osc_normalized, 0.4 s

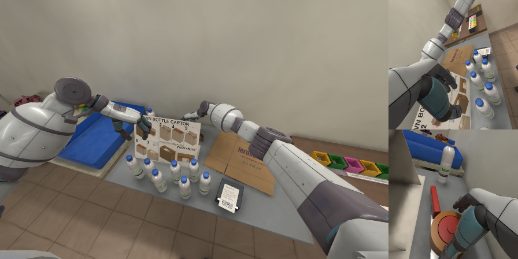R 837 45 816, -17 13 -98, 61 79 0, 119, tips 21 -14 152, 33 129 154, 9 130 155. L 508 253 1106, 0 0 -100, -23 97 0, 45, tips 22 -26 153, 33 -90 154, 9 -91 154. Base. Head 0 46. Camera 134 0 1531, 70 0 -72, 0 -100 0

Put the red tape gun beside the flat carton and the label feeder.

[0.001, 0.003, -0.099, 0.005, 0.004, 0.002, -0.96, 0.000, 0.000, 0.000, 0.010, -0.050, 0.006, 0.003, -0.031, 0.000, 0.000, 0.000, 0.000, 0.000, 0.000, 0.000, 0.25, 0.000, 0.000, 0.000, 0.000, 0.000, 0.000, 0.000, 0.000, 0.000, 0.000, 0.000, 0.000, 0.000, 0.000]
